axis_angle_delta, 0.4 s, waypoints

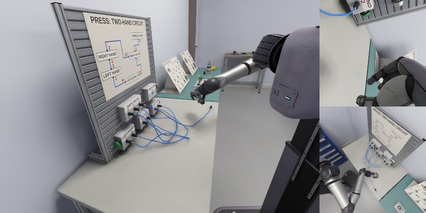R 265 -457 98, -16 -44 -88, 70 -68 21, 13, tips 13 21 104, 13 58 105, 6 37 62, -8 34 55. Base. Camera 436 380 479, 6 -90 -44, -100 -3 -8

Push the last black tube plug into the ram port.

position: -9.2 -4.5 -3.5; rotation: -0.03 0.55 0.83 23.7; gripper: 1.3; thumb: 0.0 0.0 0.0; index: 0.0 0.0 0.0; middle: 0.0 0.0 -0.1; ring: 0.0 0.0 0.0
base: 0.0 0.0 0.0
